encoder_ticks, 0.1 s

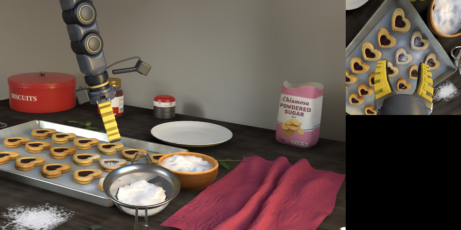R joints -53 13 -3 33 -13 -2 28, 232 296 84, 19 18 -97, 68 -73 -1, 61. Camera 786 -444 357, -47 84 -25, 87 50 3
1449,2198,2014,2421,1895,2026,2366,61

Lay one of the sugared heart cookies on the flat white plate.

1457,2215,1994,2426,1892,1995,2357,59
